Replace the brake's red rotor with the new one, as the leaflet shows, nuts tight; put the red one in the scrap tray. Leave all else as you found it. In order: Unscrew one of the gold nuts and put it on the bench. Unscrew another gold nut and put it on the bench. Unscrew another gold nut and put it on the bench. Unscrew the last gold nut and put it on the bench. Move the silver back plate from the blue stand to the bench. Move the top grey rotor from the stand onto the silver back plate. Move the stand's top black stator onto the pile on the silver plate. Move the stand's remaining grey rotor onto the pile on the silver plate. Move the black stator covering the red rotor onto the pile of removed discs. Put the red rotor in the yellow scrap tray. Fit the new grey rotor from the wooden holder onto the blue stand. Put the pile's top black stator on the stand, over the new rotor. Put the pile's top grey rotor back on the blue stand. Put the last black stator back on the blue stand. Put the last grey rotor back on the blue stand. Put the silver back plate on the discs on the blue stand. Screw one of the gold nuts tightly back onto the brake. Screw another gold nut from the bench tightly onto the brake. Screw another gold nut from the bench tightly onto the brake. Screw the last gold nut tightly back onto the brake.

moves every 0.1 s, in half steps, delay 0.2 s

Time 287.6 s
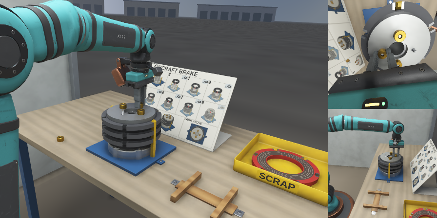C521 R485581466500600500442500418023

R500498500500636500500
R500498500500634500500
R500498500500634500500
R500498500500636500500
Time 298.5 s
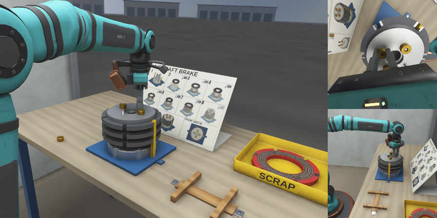C521 R484582466500600500503500400023

R499498498500634500500
R499498498500634500500
R499498499500634500500
R498498499500634500500
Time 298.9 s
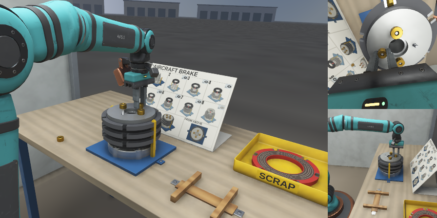C521 R484582466500600500430500429023

R499498497500634500500
R498498498502634500500
R498498498502636500500
R498498498500636500500
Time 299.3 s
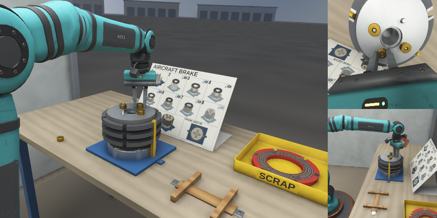C521 R484582467500600500400500491023

R497498497500634500500
R498498497500634500500
R497498497500634500500
R497498498500634500500
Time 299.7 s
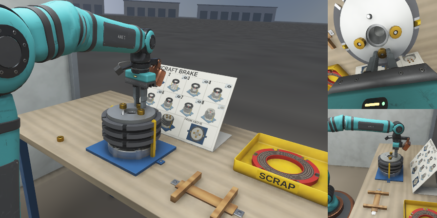C521 R485582466500600500432500574023

R496498499500634500500
R496498497500634500500
R498498498500634500500
R498498499500634500500
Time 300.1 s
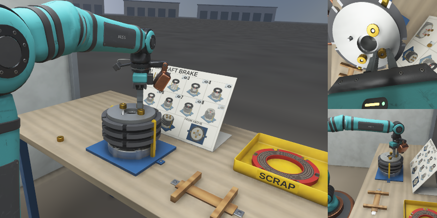C521 R485582466500600500506500600023

R497498499500620500500
R497498500500600500500
R497498500500566500500
R498498499500536500500
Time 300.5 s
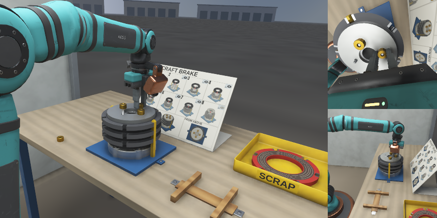C521 R485582466500600500575501566023

hold
R498498499
hold
R498498499500504500511
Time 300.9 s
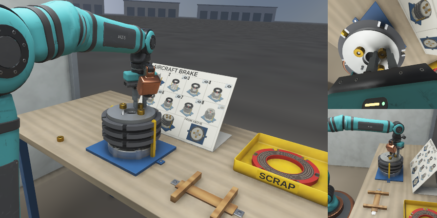C521 R484582466500600500591500542023

hold
hold
R499490497
R499480497
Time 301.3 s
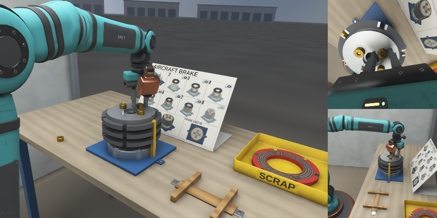C521 R484582466500600500591500541034

R495466498500496500500
R487454499500488500500
R460456502500470500500
R423468503500450500500
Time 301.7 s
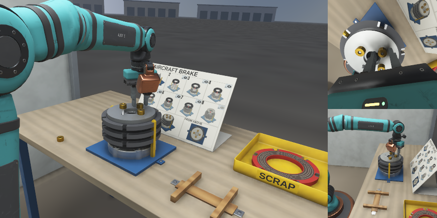C521 R484580466500600500591500541034

R389484505500432500500
R370496507500424500500
R363502508500420500500
R361508507501418501500
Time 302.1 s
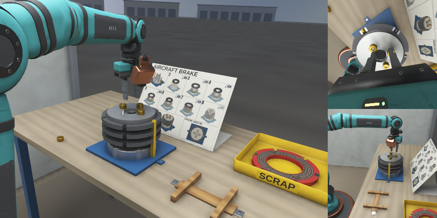C521 R474574467500600499578500563034

R362516508501414502500
R362524507501410502500
R364534508500406500500
R367544507501404502500
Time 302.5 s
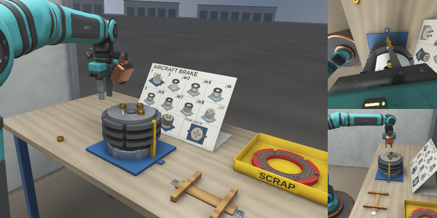C521 R450575469500600500539500592034

R376558507500400502500
R384570505500396502500
R396586504500394502500
R410600505499394502500
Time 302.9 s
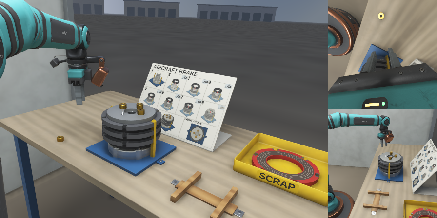C521 R427582470501600500483500599034

R430612503501400503500
R450620502502406501500
R472608499501424501500
R487584499501444502500
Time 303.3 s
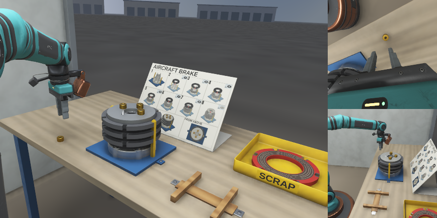C521 R410599471501600499428501569034

R496548497501468502500
R501522497
hold
hold
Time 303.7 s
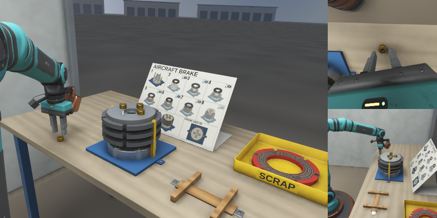C521 R406615472500600500407500537034

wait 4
R504496499
hold
hold
hold
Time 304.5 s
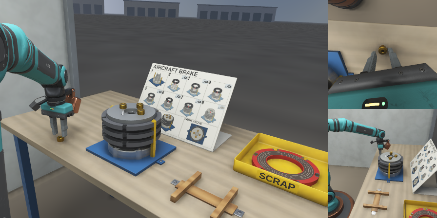C521 R406616472500600500407500536034

R499508498
R499520498
R497530499
R499528498
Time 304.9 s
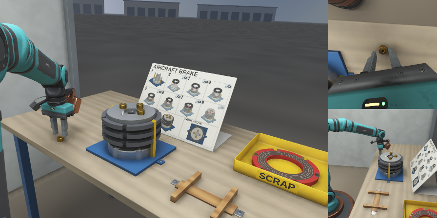C521 R407617472500600500407500536034

R499518498
R501506497500500500466
hold
hold
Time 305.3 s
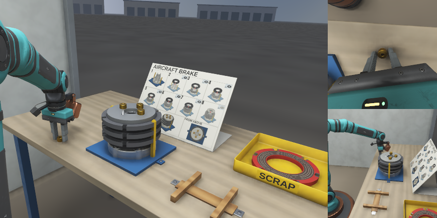C521 R406621472500600500407500536034

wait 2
R501486497
R501472497500496500500
R501446497500482500500
R505424496500462500500
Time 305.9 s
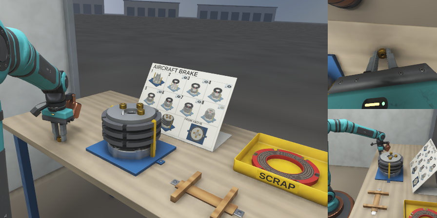C521 R406621472500600500407500536023

R513396495500430500500
R526378491500400500500
R540378485500382500500
R554386480500378500500
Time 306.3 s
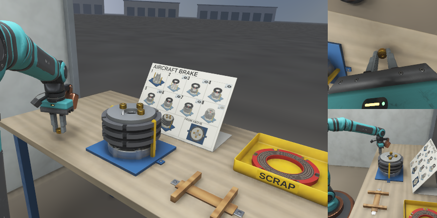C521 R407610471500600500401500516023

R566404476500378500500
R577416472500380500500
R585430468500382500500
R593440465500384500500
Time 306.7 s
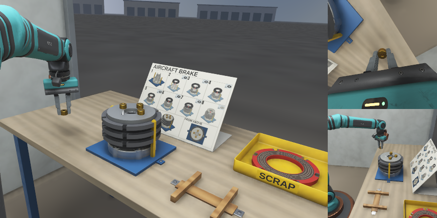C521 R415590469500600500415500448023

R600450465500386500500
R606460462499388498500
R613468461499388498500
R619476456500390498500
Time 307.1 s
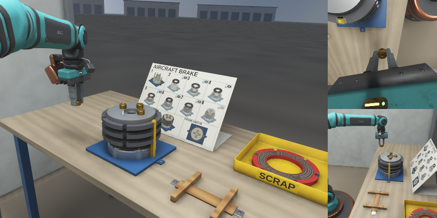C521 R430579463499600501469500405023

R623482456500390498500
R625490454498392498500
R625496456499394497500
R607508462499408497500
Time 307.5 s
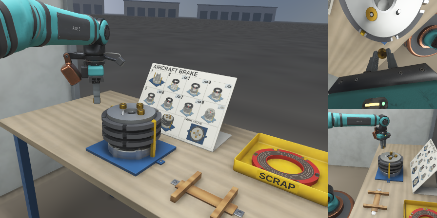C521 R450575457499600501534501406023

R575516473498428499500
R542518483499454499500
R518512494499476498500
hold
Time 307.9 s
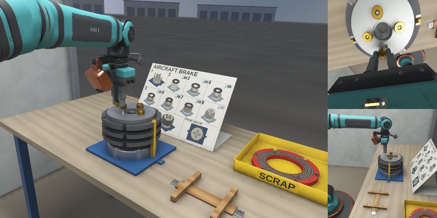C521 R469575450499600500580501439023

hold
hold
hold
hold
R496498498
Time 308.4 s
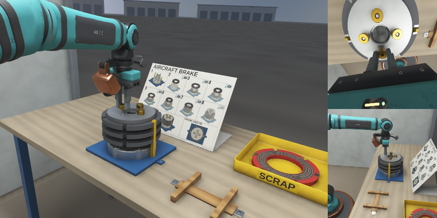C521 R472577449500600500585500448023

hold
hold
R499498498
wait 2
R499500498
R499502498
R499506498
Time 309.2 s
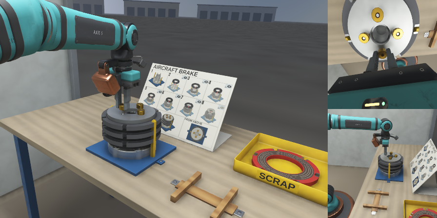C521 R471577449500600500585500448023

R501508497
R501510497
R501512497
R499512498
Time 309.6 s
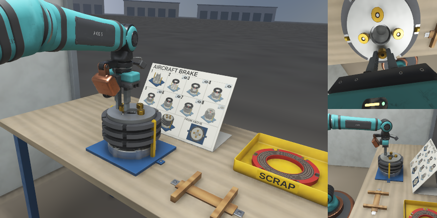C521 R471579449500600500585500448023

R499510498
R499506498
R499502498500508500500
R499502498500544500500
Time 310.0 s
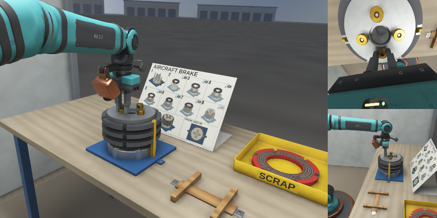C521 R471581449500600500585500448023

R499502498500588500500
R499502498500620500500
R499502499500632500500
R498502499500636500500
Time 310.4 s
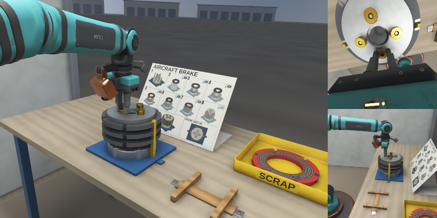C521 R471581449500600500572500431023

R498502499500636500500
R498502498500636500500
R498502498500636500500
R500502498500636500500
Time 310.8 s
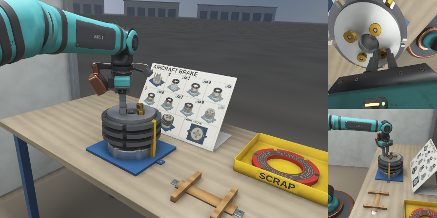C521 R471581449500600500501500400023

R499502498500636500500
R499502498500634500500
R499502499500634500500
R498502499500636500500
